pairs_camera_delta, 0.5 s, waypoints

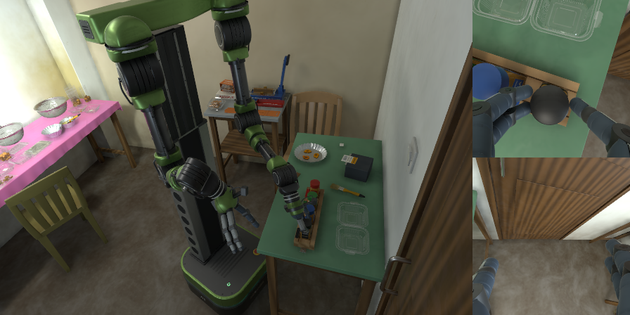R 30 222 865, 52 85 -2, -40 22 -89, 126, tips 0 -75 146, 12 74 147, -12 74 147. L 284 268 1216, 47 68 56, -9 67 -74, 45, tips 0 31 146, 12 -31 146, -12 -31 146. Base. Camera 1091, -11 -79 -61

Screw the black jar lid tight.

R: position x=+0 y=+0 z=+0 index index_x=+0 index_y=+0 index_z=+0 middle middle_x=+0 middle_y=+0 middle_z=+0 | L: position x=+0 y=+1 z=-3 rotation rx=-2.2 ry=-11.5 rz=-9.5 grip=+1 thumb thumb_x=+0 thumb_y=+1 thumb_z=+0 index index_x=+0 index_y=+0 index_z=+0 middle middle_x=+0 middle_y=+0 middle_z=+0 | base forward=+0 left=+0 turn_left=+0.0
